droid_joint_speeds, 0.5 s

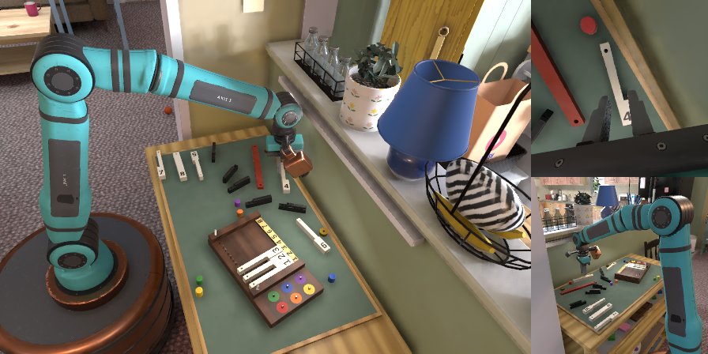R joints -34 9 104 -2 62 105, 627 381 61, 8 3 -100, 93 35 9, 23. Camera 805 -502 863, -19 70 -68, 95 31 5

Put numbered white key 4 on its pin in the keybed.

[0.00, 0.03, 0.05, 0.00, -0.08, -0.01, 0.79]
